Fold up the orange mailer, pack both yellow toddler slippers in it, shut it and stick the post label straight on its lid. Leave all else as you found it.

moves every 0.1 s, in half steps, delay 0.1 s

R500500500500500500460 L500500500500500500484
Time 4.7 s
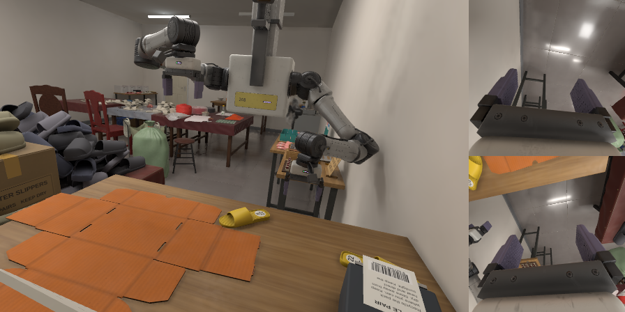C518 R460518440500600500404500527094e410484504 L563592433499600500404499527094e629557480

R487516500500500500460 L487494497500506500500
R469538500500498500460 L465482492500518500500
R446564502 L446472486500528500500
R432580503 L438468484500534500500e456476453
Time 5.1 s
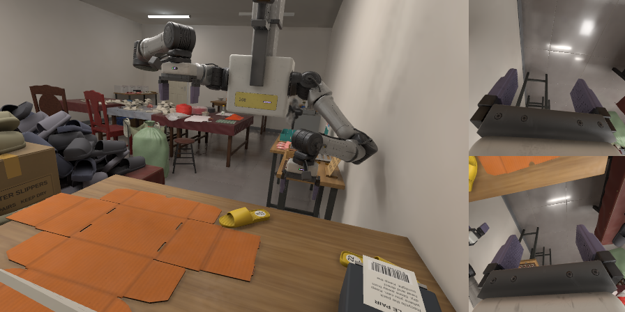C518 R453526441500600500404500527085e406488507 L557588431499600500408499539087e624556475

R428590502500498500460 L430468483500538500500e453466447
R426592501500496500460 L426464479500540500500e444468448
R423592501500498500460 L423466480500542500500e442462448
R422592503500498500460 L423470480500542500500e439462454
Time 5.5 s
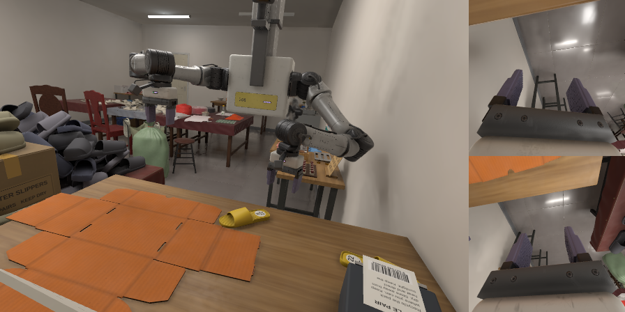C518 R437545441500600500403500525049e399499513 L541581427500600500423499564078e612549464

R425590502500498500460 L430476481500540500500
R429588503499498502460 L437480481500536500500
R438580503499498502500 L445484485500532500500
R449570502 L452486486500528500500
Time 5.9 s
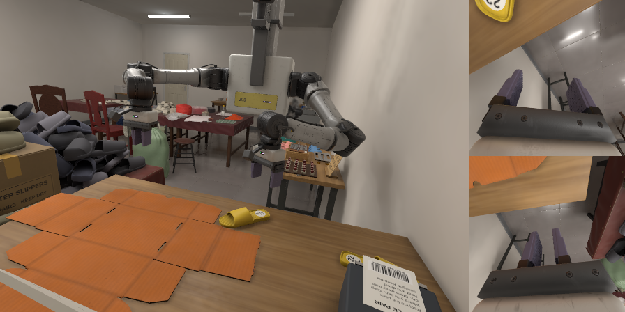C518 R422564442500600500403500523013e395507518 L527577424500600501444499583078e600544458

R469560500 L461488488500524500500
R486552501 L466490490498520499500
R497534500 L477494494497512500500
R500514500 L490498497499504502500
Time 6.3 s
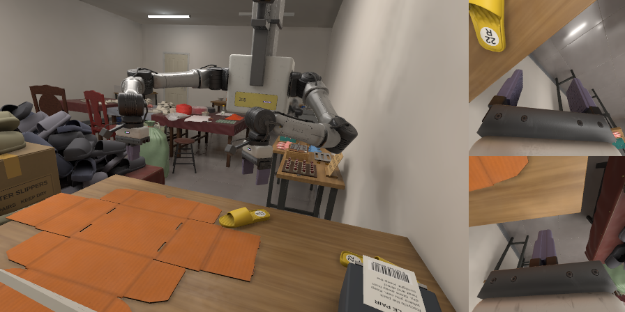C518 R417575442500600500403500523000e395512519 L520575422500600500456500590078e592541456

hold
hold
hold
B505500500
B517500500
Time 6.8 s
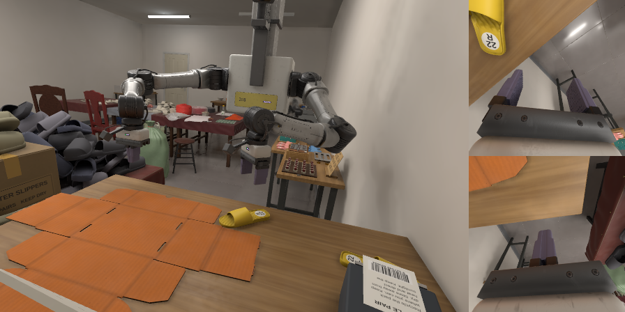C518 R418576442500600500403500523000e395512518 L519575421500600500457500590078e592541455

B532500500
B546500500
B554500500
L500498497 B555500500
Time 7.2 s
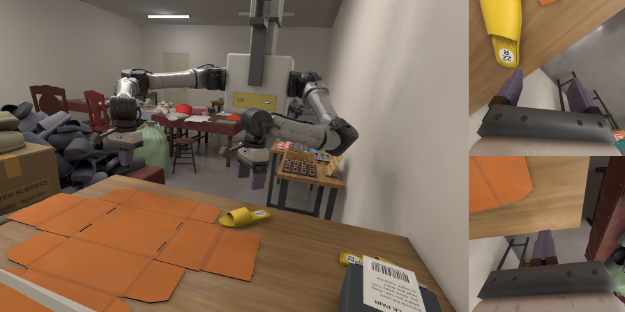C518 R413576428500600500403500523000e390512501 L515575407500600500457500590078e587541438

B550500500
B540500500
B526500500
hold
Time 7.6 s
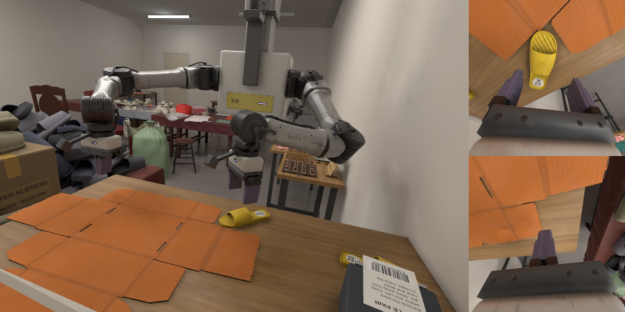C518 R408575409500600500403500523000e386512486 L510574388500600499457500590078e583541424

hold
hold
hold
hold
